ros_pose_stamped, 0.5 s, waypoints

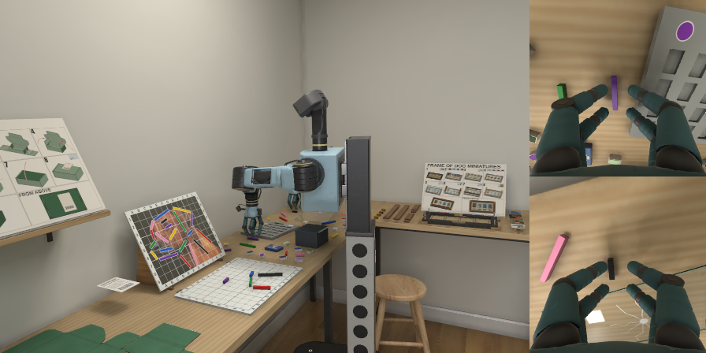R 315 -694 35, 0 0 -100, -40 -92 0, 25, tips 19 -21 131, 19 20 131, -19 21 131, -19 -21 131. L 402 -134 35, 0 0 -100, -25 -97 -1, 25, tips 19 21 131, 19 -21 131, -19 -21 131, -19 20 131. Base. Camera -203 1609 585, 29 -95 -15, -96 -29 -4
right_pose: {position: {x: 0.3148, y: -0.6939, z: 0.0352}, orientation: {x: 0.979, y: -0.203, z: -0.001, w: 0.000}}
right_gripper: {position: 0.0253}
right_thumb: {thumb_x: 0.0186, thumb_y: -0.0210, thumb_z: 0.1306}
right_index: {index_x: 0.0186, index_y: 0.0205, index_z: 0.1308}
right_middle: {middle_x: -0.0186, middle_y: 0.0206, middle_z: 0.1309}
right_ring: {ring_x: -0.0186, ring_y: -0.0205, ring_z: 0.1308}
left_pose: {position: {x: 0.4022, y: -0.1338, z: 0.0350}, orientation: {x: -0.992, y: 0.126, z: 0.000, w: 0.003}}
left_gripper: {position: 0.0251}
left_thumb: {thumb_x: 0.0186, thumb_y: 0.0207, thumb_z: 0.1307}
left_index: {index_x: 0.0186, index_y: -0.0206, index_z: 0.1310}
left_middle: {middle_x: -0.0186, middle_y: -0.0208, middle_z: 0.1308}
left_ring: {ring_x: -0.0186, ring_y: 0.0204, ring_z: 0.1308}
base: {forward: 0.0000, left: 0.0000, turn_left: 0.000}

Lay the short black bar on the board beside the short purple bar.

right_pose: {position: {x: 0.3202, y: -0.6839, z: 0.0352}, orientation: {x: 0.983, y: -0.184, z: 0.003, w: 0.000}}
right_gripper: {position: 0.0255}
right_thumb: {thumb_x: 0.0187, thumb_y: -0.0214, thumb_z: 0.1305}
right_index: {index_x: 0.0186, index_y: 0.0213, index_z: 0.1307}
right_middle: {middle_x: -0.0186, middle_y: 0.0209, middle_z: 0.1307}
right_ring: {ring_x: -0.0186, ring_y: -0.0209, ring_z: 0.1306}
left_pose: {position: {x: 0.4022, y: -0.1342, z: 0.0354}, orientation: {x: -0.992, y: 0.125, z: -0.001, w: 0.003}}
left_gripper: {position: 0.0255}
left_thumb: {thumb_x: 0.0186, thumb_y: 0.0211, thumb_z: 0.1307}
left_index: {index_x: 0.0186, index_y: -0.0212, index_z: 0.1309}
left_middle: {middle_x: -0.0186, middle_y: -0.0209, middle_z: 0.1307}
left_ring: {ring_x: -0.0186, ring_y: 0.0205, ring_z: 0.1307}
base: {forward: -0.0002, left: 0.0002, turn_left: 0.000}
